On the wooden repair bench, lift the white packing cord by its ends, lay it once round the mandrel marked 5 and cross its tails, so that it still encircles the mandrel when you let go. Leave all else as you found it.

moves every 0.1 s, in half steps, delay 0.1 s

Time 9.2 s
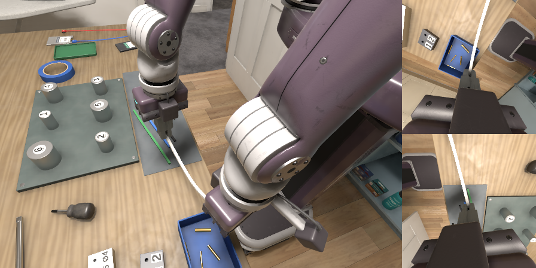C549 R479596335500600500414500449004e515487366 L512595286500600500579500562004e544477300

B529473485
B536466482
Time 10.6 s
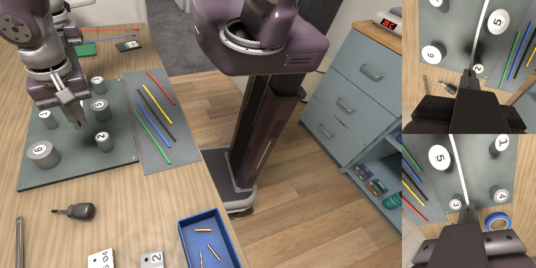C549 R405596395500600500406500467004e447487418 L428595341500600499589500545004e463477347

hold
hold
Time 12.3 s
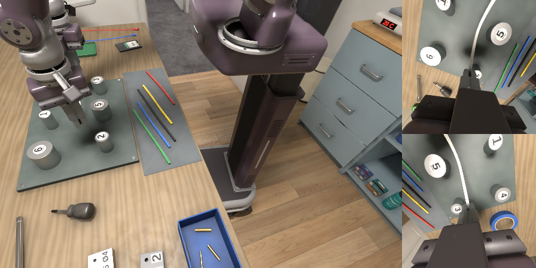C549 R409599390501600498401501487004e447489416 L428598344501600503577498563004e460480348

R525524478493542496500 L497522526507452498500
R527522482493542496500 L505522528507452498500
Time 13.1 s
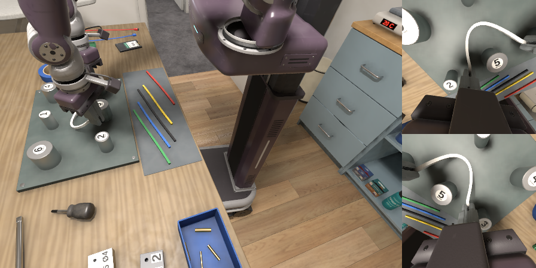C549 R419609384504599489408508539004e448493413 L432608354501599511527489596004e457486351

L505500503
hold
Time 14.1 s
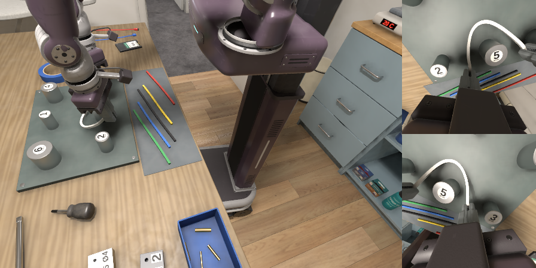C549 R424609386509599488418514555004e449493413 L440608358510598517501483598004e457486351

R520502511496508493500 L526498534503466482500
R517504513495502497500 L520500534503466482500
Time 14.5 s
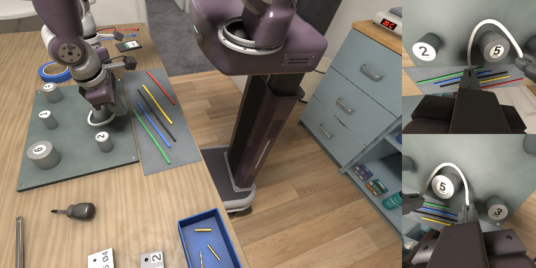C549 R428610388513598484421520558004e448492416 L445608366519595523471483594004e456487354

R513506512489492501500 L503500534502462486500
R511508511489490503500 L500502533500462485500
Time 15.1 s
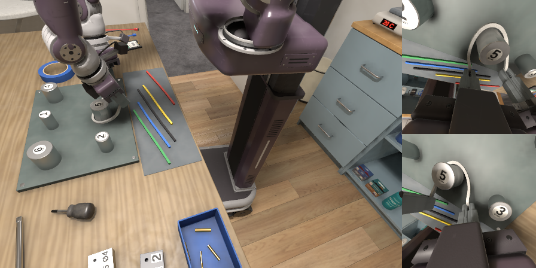C549 R430613391512595472415524546004e448495421 L444609376524592532433492574004e453490358

R503508503486486507500 L483502525500464485500
R502508501486488507500 L482502522500464484500
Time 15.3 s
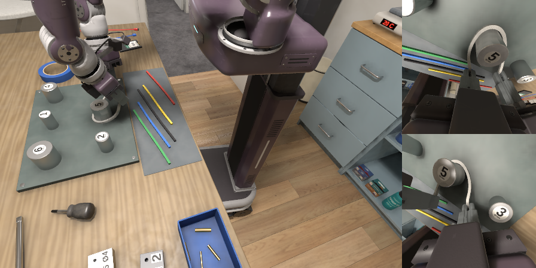C549 R430614391512594469412524541004e449496422 L443609378524591534426495567004e453491358

R502508501487488509500 L480500520502464484500
R500506500487488509500 L479500517502464486500
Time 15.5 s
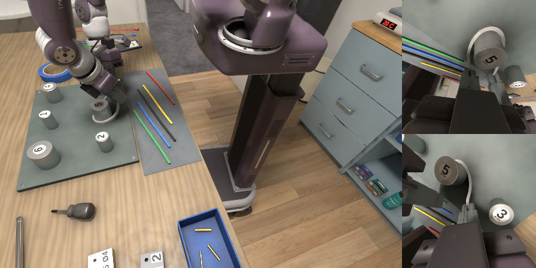C549 R430615391511593465410524536004e449497424 L441609380525589537418500557004e452493358

R501506498487490509500 L477498515500464485500
R499504496487492511500 L476496512500464484500
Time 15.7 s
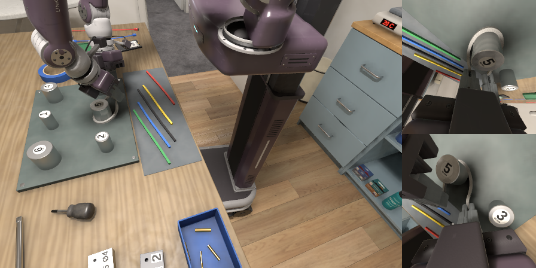C549 R430616391509591460407522530004e451500426 L437609382525588541410506542004e450495358

R500504494487494511500 L475496510500464484500
R498502493487498509500 L474494505500464484500
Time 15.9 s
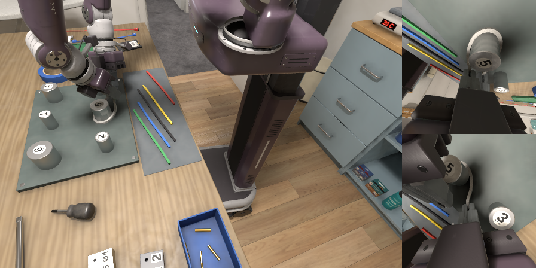C549 R429616390507590457406520527004e451500427 L435609383525586544406510533004e450496358

R498502493488500507500 L476494504500464484500
R498500491490504506500 L479494503500464484500
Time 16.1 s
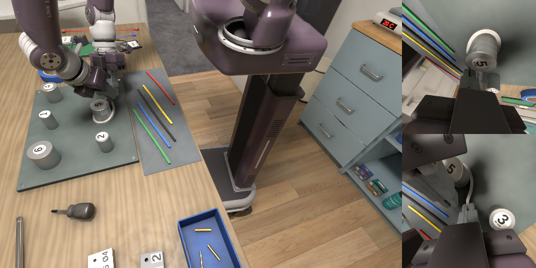C549 R429617389504588452405518526004e453503429 L432609384524584548403518517004e449498356

R502500492491506502500 L479494501498464483500
R503500490492510498500 L480496499494466482500
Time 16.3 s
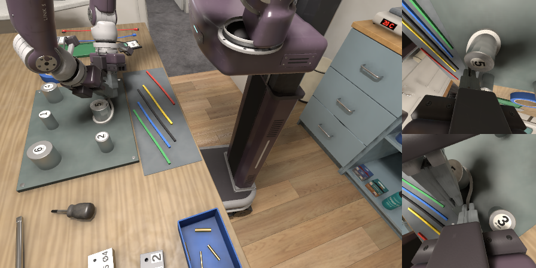C549 R429617388502587450405518527004e454503429 L430608384523583550403523507004e448499356

R503498490493514494500 L482498499492466481500
R504498491497518489500 L484500500492466483500
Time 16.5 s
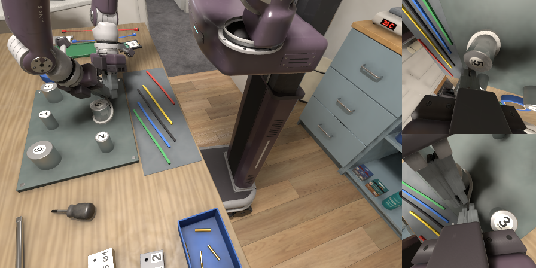C549 R429617387501585447407521532004e455505430 L427608384523583551405531491004e448500355

R504498491497520487500 L486502498492466483500
R507498489498520483500 L486502498490466483500
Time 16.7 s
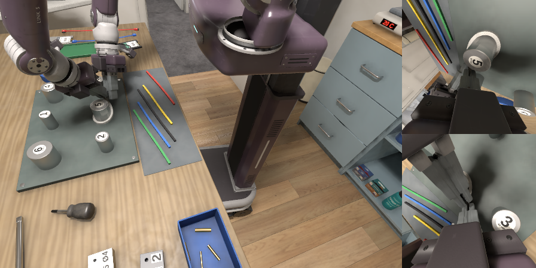C549 R429617386501584446410524537004e454505429 L426608384522583552408535482004e448500355

R506496491501522482500 L486504498490466483500
R506496491501524480500 L488506499490468483500
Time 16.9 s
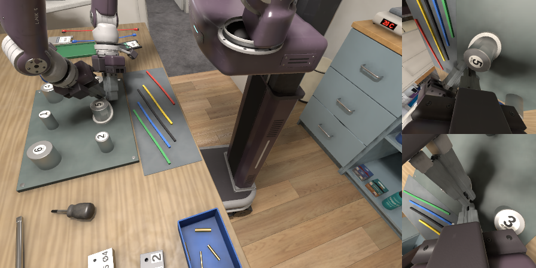C549 R430617385503584446416532545004e453504428 L424609383520583551416541466004e447501355

R506498491504524478500 L488508499490466483500
R508498492506524479500 L488508497490466483500
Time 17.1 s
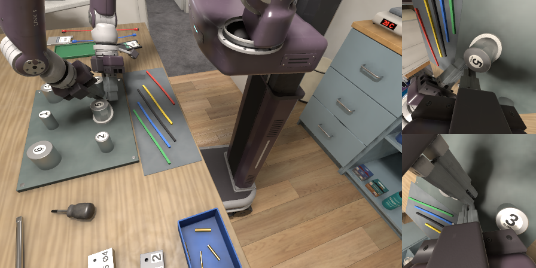C549 R430617384505584447424538553004e452504427 L422610383520584551423545455004e447502355

R508498492506524477500 L488510497490466483500
R508500494508522477500 L489510495492466483500
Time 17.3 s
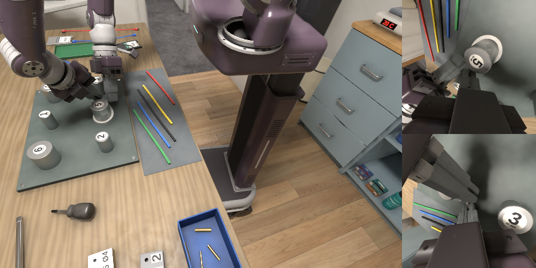C549 R431617383507585448432542560004e451503425 L421611383519584550433548444004e446503355

R507500496512520478500 L489512495494464482500
R507500496514520477500 L491514494496464482500
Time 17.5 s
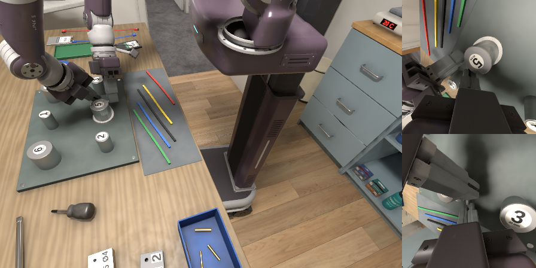C549 R431617382511586451441545567004e449503424 L420612382518584551444551435004e446505354

R510502494516520477500 L491514494498466485500
R509504496515516481500 L493514494499470487500
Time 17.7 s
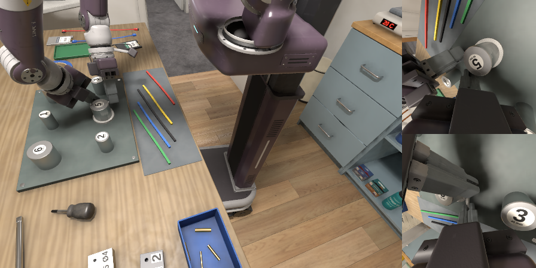C549 R432617382514588454448546572004e448502422 L419614381517584552453553429004e446506354

R507502498514512485500 L495512495501476490500
R504500499 L499506498500486494500
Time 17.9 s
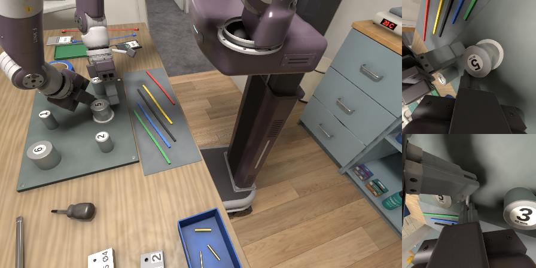C549 R433618381518589458455545577004e447502420 L418615381515583554464555425004e445508353

R504500501503502497500
hold
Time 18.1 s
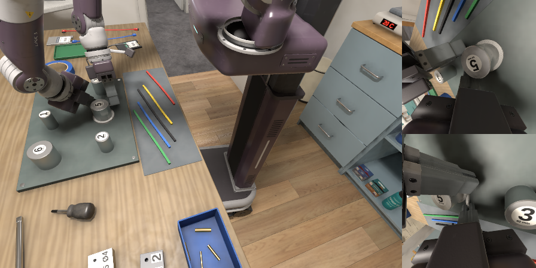C549 R433618381519590460457544579004e446502419 L417616380515583554468556423004e445509352

L502498501500500500500
R502498501500500500510 L502498501501500498510
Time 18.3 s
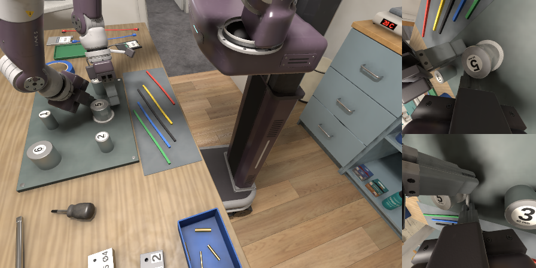C549 R433618381520590460457544579004e446502419 L417616381515583554468556423004e445509352

hold
L502498501500500500500
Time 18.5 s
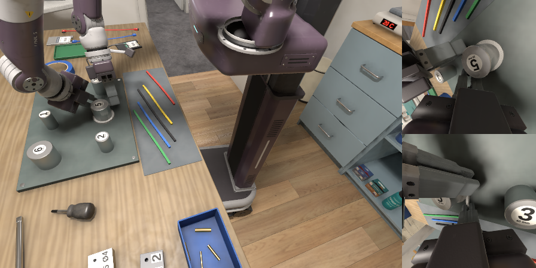C549 R433618381520590460457544579014e446502419 L417616380515583554469556423014e445510352

hold
R501496502
R501486504 L502486501
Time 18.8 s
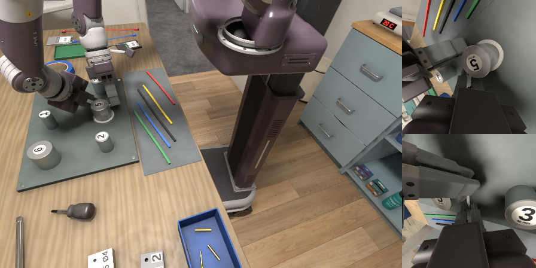C549 R433618381520590460457544579014e446502419 L417616380515583554469556423014e445510352

R502474507 L498472499
R504460509501500502500 L494458498
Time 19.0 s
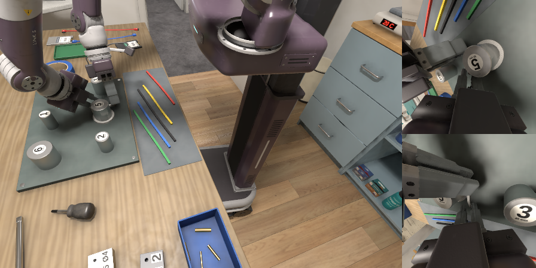C549 R433615382520590460457544579014e447500419 L417613380515583554468556423014e445507352

R502452515503500503507 L495450495499500502507
R501448521508500502500 L500444485497502503500
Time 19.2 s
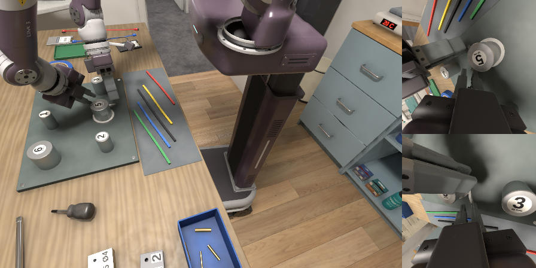C549 R433612383519590461457543579014e447498420 L416610380515583554468556423014e446505352

R501448529512502503518 L505442472494506507516
R498444539515504506500 L510438453491512510500
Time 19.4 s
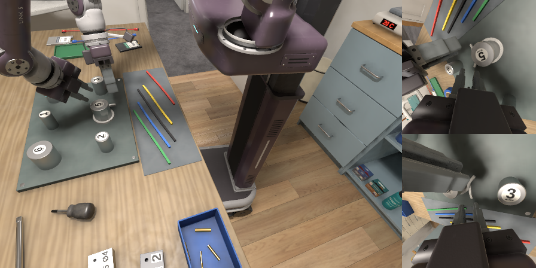C549 R433605386517592465457539581037e450489422 L417602377513584552466553423037e448497351

R496442547520504509516 L517436436488516513516
R495444548522504510500 L521438429486518515500
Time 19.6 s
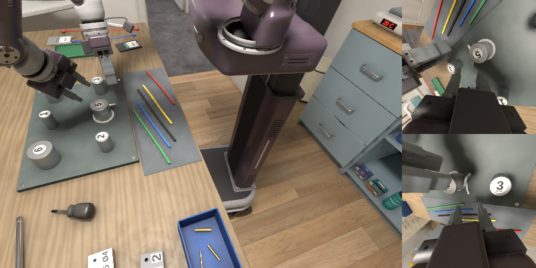C549 R432599391513595471457532585053e452482423 L418596370512587548459548423053e451489348

R494450546523504508507 L522444431484516514507
R494462538517504507500 L518456447487514511500
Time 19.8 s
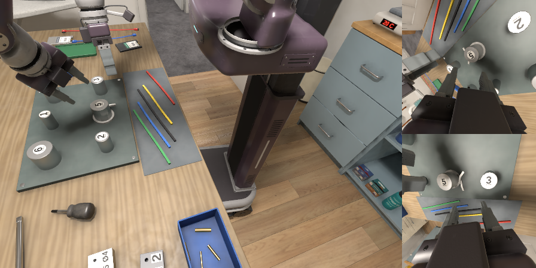C549 R432594396510597478458524587060e454476424 L420590363509590543452541423060e455482346

R495474526513502506500 L512470462490510506500
R498488514 L506484479495506503500
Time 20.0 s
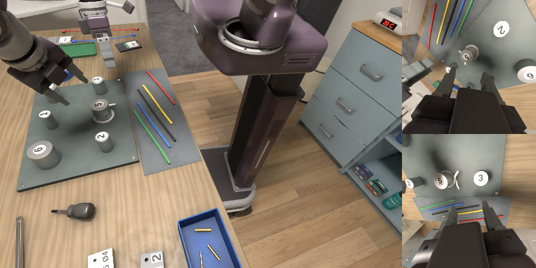C549 R431591399507598482458519589060e456473425 L421586359508592539448537423060e458479345

R500496506
hold
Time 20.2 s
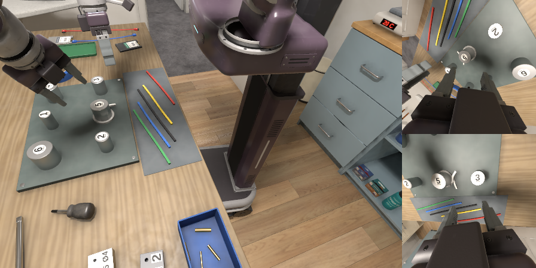C549 R431591399507598483458518589060e456472425 L422586357508592539447537424060e458478344

hold
L503498503
hold
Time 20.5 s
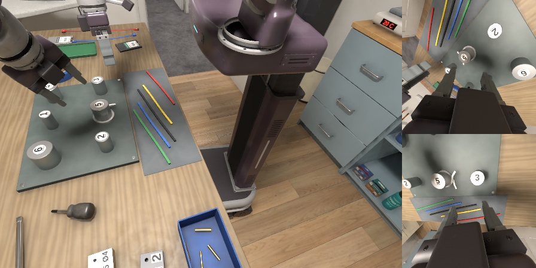C549 R431591399507598484458518589060e456472425 L421586358508592539447537424060e458478344

R502498501
hold
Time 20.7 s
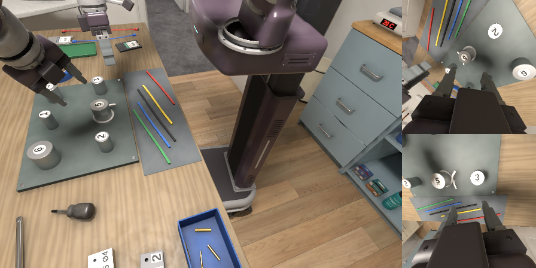C549 R431591399507598484458518589060e456472425 L422586358508592539447537424060e458478344

hold
hold
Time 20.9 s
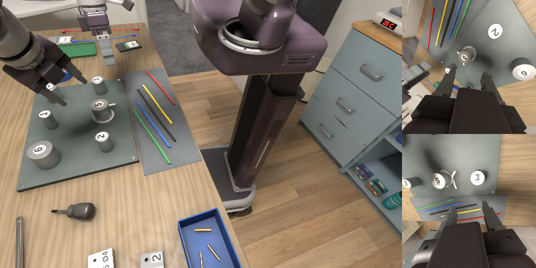C549 R431591399507598484458518589060e456472425 L422586358508592539447537424060e458478345

hold
hold
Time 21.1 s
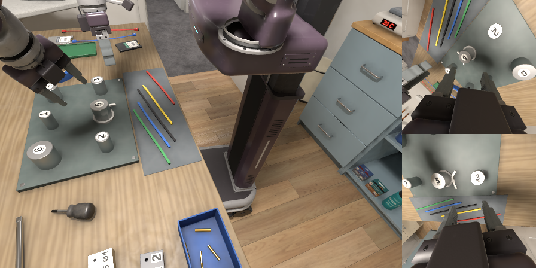C549 R431591399507598484458518589060e456472425 L422586358508592539447537424060e458478345

hold
hold
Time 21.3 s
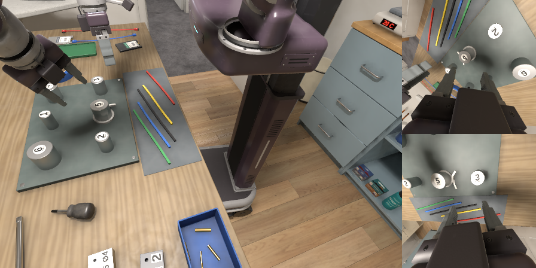C549 R431591399507598484458518589060e456472425 L422586358508592539447537424060e458478345

done
